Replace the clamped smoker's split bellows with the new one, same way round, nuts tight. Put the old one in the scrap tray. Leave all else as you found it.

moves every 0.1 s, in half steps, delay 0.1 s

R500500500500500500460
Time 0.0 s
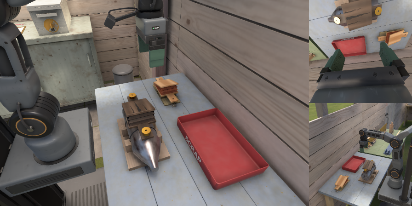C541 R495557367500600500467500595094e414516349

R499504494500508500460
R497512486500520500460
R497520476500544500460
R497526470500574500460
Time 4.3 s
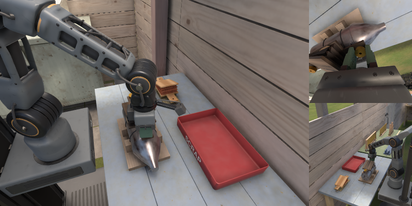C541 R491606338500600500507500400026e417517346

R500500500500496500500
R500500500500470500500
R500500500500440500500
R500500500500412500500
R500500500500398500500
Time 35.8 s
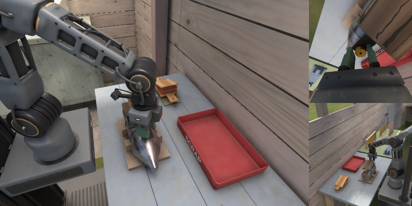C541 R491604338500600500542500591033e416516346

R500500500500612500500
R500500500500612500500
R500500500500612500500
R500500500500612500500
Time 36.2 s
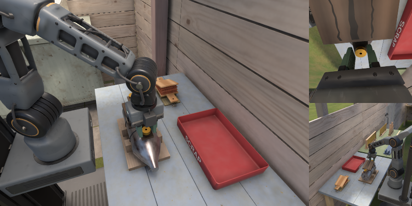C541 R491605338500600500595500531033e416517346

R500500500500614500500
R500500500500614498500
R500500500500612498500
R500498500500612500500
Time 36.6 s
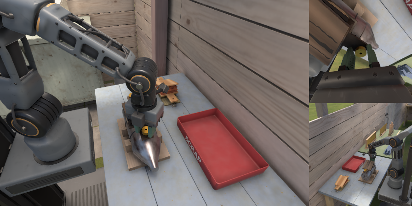C541 R491605338500600500581500441033e416516346

R500500500500610500500
R500500500500596500500
R500500500500576500500
R502500500500544500500
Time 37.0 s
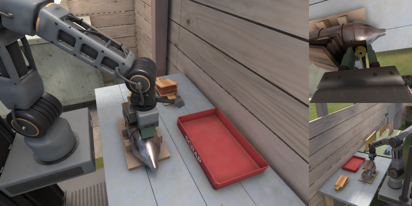C541 R491605338500600500525500403033e416516346

R500500500500516500500
hold
hold
R502500500500500500467
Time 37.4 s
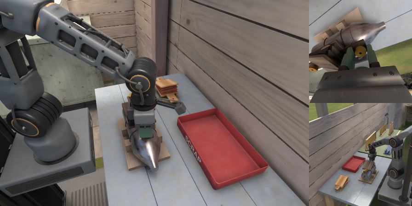C541 R491605338500600500506500400033e416516346

hold
R500500500
hold
hold
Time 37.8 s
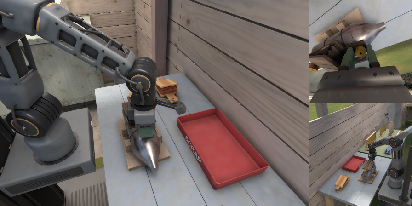C541 R491605338500600500505500400033e416517346

hold
R500500500500494500500
R500500500500470500500
R500500500500440500500
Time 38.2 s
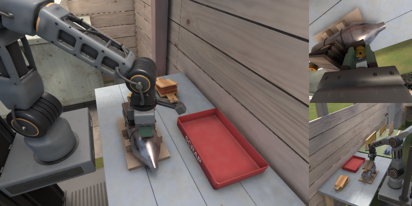C541 R491605338500600500507500400027e416516346

R500498500500412500500
R500498500500396500500
R500498500500390500500
R500498500500386500500
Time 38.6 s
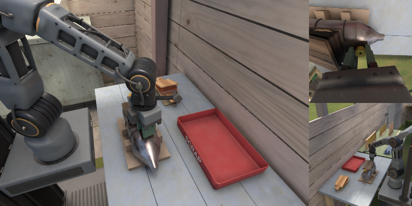C541 R491605338500600500561500421027e416517346

R500498500500390500500
R500498500500390500500
R500498500500388500500
R500498500498388500500
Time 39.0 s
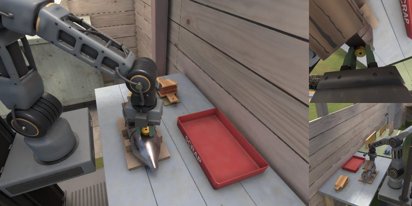C541 R491605338500600500600500492027e416517346

R498496500498386500500
R498496500500386500500
R498496500500388500500
R498496500500388500500
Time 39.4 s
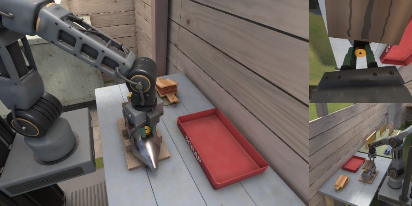C541 R492605338500600500573500569027e416517346

R498496500500386500500
R500498500498388502500
R498500500498388502500
R500500500500388500500
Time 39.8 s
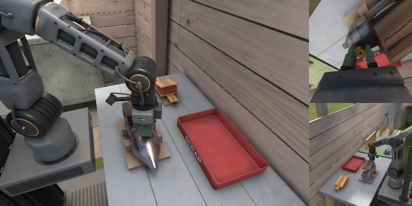C541 R491604338500600500498500600027e416516346

R500500500500388500500
R500498500500388500500
R500498500500386500500
R500498500500390500500
